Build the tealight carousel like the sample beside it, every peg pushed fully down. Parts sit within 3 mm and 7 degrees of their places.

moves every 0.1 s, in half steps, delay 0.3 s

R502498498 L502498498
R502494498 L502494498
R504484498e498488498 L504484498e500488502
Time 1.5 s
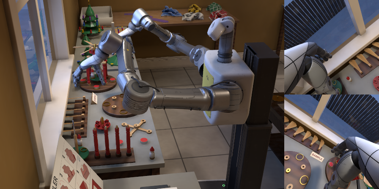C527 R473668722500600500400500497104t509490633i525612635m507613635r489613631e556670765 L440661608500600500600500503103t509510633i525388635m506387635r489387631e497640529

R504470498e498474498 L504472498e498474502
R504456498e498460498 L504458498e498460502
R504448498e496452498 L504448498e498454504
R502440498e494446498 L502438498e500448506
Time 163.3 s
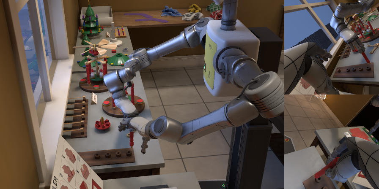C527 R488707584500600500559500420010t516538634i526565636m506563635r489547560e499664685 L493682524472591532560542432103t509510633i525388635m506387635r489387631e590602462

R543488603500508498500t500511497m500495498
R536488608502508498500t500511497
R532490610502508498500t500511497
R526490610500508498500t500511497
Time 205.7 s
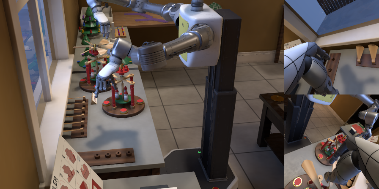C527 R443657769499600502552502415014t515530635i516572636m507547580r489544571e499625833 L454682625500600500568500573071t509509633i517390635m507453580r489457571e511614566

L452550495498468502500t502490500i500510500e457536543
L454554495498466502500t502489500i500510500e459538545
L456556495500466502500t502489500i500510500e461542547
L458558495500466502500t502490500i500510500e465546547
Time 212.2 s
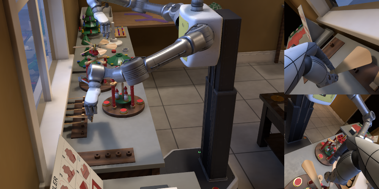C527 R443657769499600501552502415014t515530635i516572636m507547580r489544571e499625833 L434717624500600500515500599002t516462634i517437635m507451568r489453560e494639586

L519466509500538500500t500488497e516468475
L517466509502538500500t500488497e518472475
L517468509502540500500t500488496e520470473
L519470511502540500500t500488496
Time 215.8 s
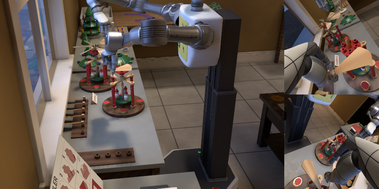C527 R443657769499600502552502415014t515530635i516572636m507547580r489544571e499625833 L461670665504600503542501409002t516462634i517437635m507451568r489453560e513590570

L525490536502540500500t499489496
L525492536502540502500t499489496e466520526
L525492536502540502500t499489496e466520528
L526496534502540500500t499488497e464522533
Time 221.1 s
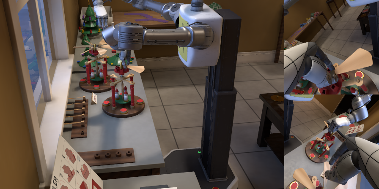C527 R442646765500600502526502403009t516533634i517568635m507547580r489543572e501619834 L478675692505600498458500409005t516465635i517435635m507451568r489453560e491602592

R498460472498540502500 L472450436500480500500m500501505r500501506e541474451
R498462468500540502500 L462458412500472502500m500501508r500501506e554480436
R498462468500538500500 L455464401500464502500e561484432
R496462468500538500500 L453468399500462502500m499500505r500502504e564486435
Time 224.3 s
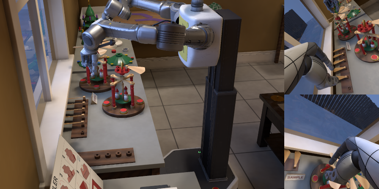C527 R435653729500600500407500537010t516532634i517569635m507547580r489543572e477608808 L442652619500600500545500411009t515468635i516432635m507453580r489457571e530592559

hold
hold
hold
L502498504
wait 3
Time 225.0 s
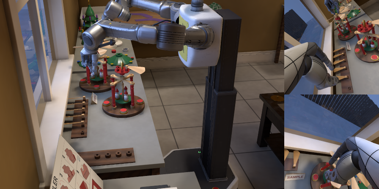C527 R435655729500600500408500540010t516532634i517569635m507547580r489543572e477608807 L442652619500600500545500411009t515468635i516432635m507453580r489457571e530592559

Re500490496
Re504466496
Re508448493
Re512436493
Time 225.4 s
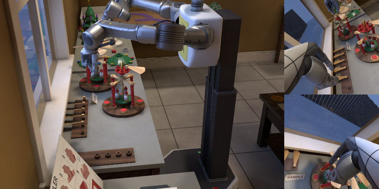C527 R435655729500600500408500540010t516532634i517569635m507547580r489543572e477608807 L442652620500600500545500411009t515468635i516432635m507453580r489457571e530592559

Re509446491
hold
hold
hold
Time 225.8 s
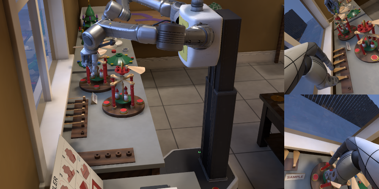C527 R435655729500600500408500540010t516532634i517569635m507547580r489543572e478598806 L442652620500600500545500411009t515468635i516432635m507453580r489457571e530592559

hold
hold
R491484493500504500500
R477476484500510500500
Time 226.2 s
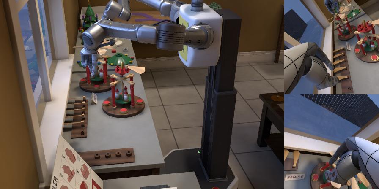C527 R435655729500600500408500540010t516532634i517569635m507547580r489543572e479594806 L442652620500600500545500411009t515468635i516432635m507453580r489457571e530592559

R456504471500522500500e468502446
R443548462500532500500
R441580462500538502500
R446594466500540502500
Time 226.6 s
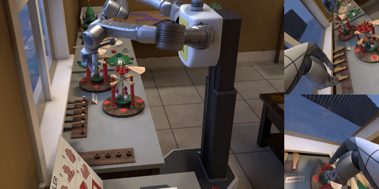C527 R432652727500600500410500544010t516532634i517569635m507547580r489543572e478593803 L442652620500600500545500411009t515468635i516432635m507453580r489457571e530592559

R456600473500540502500
R462602477500540502500e466568420
R469606480500540502500e473572422
R471608482500540502500e479578427
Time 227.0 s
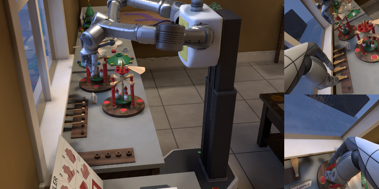C527 R420668719501600500425501566010t516532634i517569635m507547580r489543572e469602788 L441653620500600500545500411009t515468635i516432635m507453580r489457571e530592559

R477612486500540502500e485580427
R481614489500540502500
R485612493500540502500
R490612495500540502500
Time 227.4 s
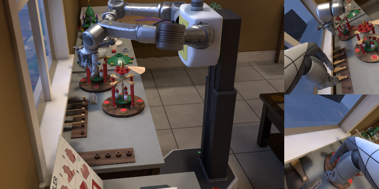C527 R413690714501600500447500585010t516532634i517569635m507547580r489543572e463615773 L442652620500600500545500411009t515468635i516432635m507453580r489457571e530591559

R494612496500536504500
R498606498500532504500e516580439
R500586502500524502500e517560451
R502562502498516502500e511546459
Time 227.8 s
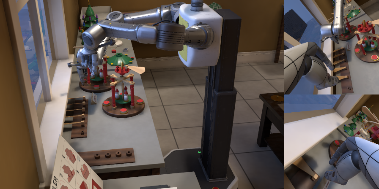C527 R409713712501600500472500596010t516532634i517569635m507547580r489543572e463632759 L442652620500600500545500411009t515468635i516432635m507453580r489457571e530591559

R502530502498508502500
R504510504
hold
hold
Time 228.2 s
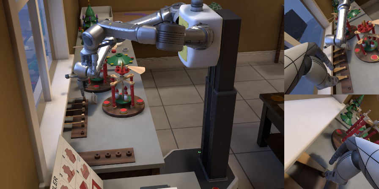C527 R409729711500600500487500599010t516532634i517569635m507547580r489543572e465645750 L442652620500600500545500411009t515468635i516432635m507453580r489457571e530592559

hold
hold
hold
R500498504
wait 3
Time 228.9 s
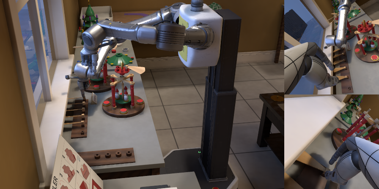C527 R409730712500600500488500599010t516532634i517569635m507547580r489543572e466646749 L442652620500600500545500411009t515468635i516432635m507453580r489457571e530592559

R506508498
R510518495502502500500
R510522497
R506520500500500500500
hold
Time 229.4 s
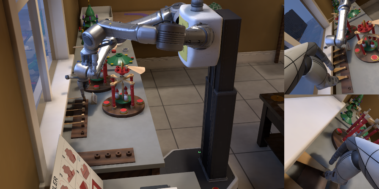C527 R409730712500600500488500599010t516532634i517569635m507547580r489543572e466646749 L442652620500600500545500411009t515468635i516432635m507453580r489457571e530592559

R502504504
hold
hold
Rt500501500
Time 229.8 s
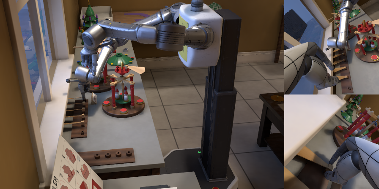C527 R410735711500600501488499599010t516532634i517569635m507547580r489543572e467649747 L442652620500600500545500411009t515468635i516432635m507453580r489457571e530592559

Rt501505500i500497500
hold
Rt501504500i500496500
Rt501504500i500496500
Rt500499500i500496500
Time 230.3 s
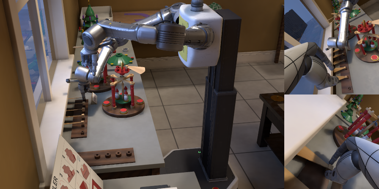C527 R410735711500600501488500599006t516535634i517568635m507547580r489543572e467649747 L442652620500600500545500411009t515468635i516432635m507453580r489457571e530592559

Ri500498500
Rt500505499i500497499r500500499
Rt501510497i501493497m500500497r500500497
Rt501513496i502490496
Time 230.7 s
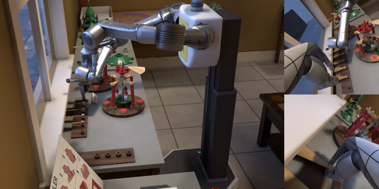C527 R410735711500600501488500599004t516536635i517564636m507547580r489543572e467649747 L442652620500600500545500411009t515468635i516432635m507453580r489457571e530592559

R502496502t501511497m500500496r500500497
R502488502t501510497m500500497r500500497
R502478502t500510497m500500497r500500497
R502474502t500510497m500500497r500500497
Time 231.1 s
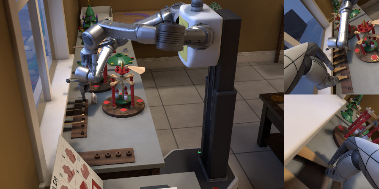C527 R410735711500600500488500599001t516538634i517563635m507547577r489543569e467649747 L442652620500600500545500411009t515468635i516432635m507453580r489457571e530592559

R502478502t500510497m500500497r500500497
R504486502t501510497m500500497r500501497
R502492502t501510497m500500497r500501497
Rt501510497m500500497
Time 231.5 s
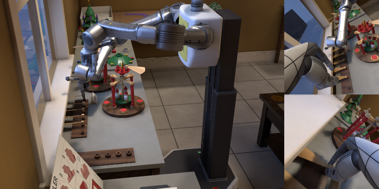C527 R410731711500600500488500599001t516538634i518563635m507548573r489543565e466648748 L442652620500600500545500411009t515468635i516432635m507453580r489457571e530592559

Rt501510497m500500497r500501498
Rt501510497m500501498
Rt501510497r500501499
R508496503t501510497r500502499
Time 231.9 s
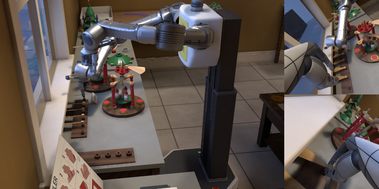C527 R410730711500600501488500599001t516538634i518563635m507548569r489544562e466647749 L442652620500600500545500411009t515468635i516432635m507453580r489457571e530592559

R526490506t501510497
R547480509500498500500t501510497e492482533
R559458508500488500500
R557436508500478498500
R538432505498468498500
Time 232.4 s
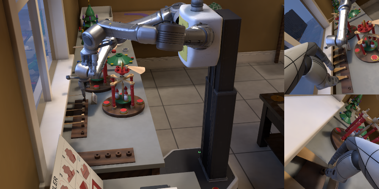C527 R411729711500600501488499599002t516538634i518563635m507549568r489547560e466646751 L442652620500600500545500411009t515468635i516432635m507453580r489457571e530592559

R518438503498462498500
R508446501500460498500
R506454502500460498500
R506456502500460498500
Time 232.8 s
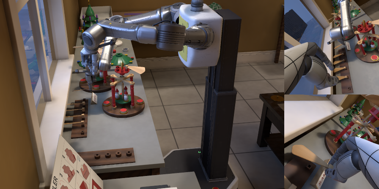C527 R421719712500600500475500597002t516538634i518563635m507549568r489547560e464638763 L442652620500600500545500411009t515468635i516432635m507453580r489457571e530592559

R506458502500460498500e500460526
R506458502500460500500
R508458501498462498500
R510458501498462498500
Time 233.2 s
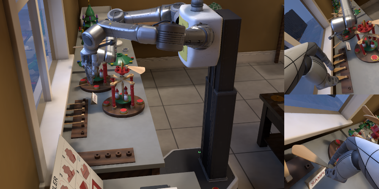C527 R422709712501600500448500586002t516538634i518563635m507549568r489547560e463630770 L442652620500600500545500411009t515468635i516432635m507453580r489457571e530592559

R510458501498460498500
R512460499498460500500
R512460499498460500500e510464533
R514460499498460500500 Le492498505
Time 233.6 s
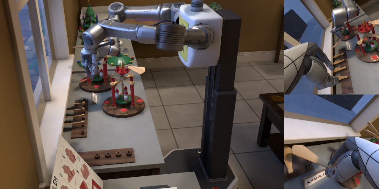C527 R424701712501600500427501568002t516538634i518563635m507549568r489547560e464622777 L442652620500600500545500411009t515468635i516432635m507453580r489457571e530592559

R514458499498460498500
R514458499498462498500
R516464501500462500500
R518462499500460500500
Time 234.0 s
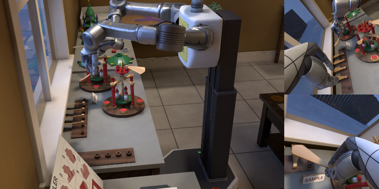C527 R426693711501600500410501544002t516538634i518563635m507549568r489547560e466615784 L442653620500600500545500411009t515468635i516432635m507453580r489457571e530592559

R520462497498460498500
R520462497498460498500
R520462499498460500500
R522462498498460500500
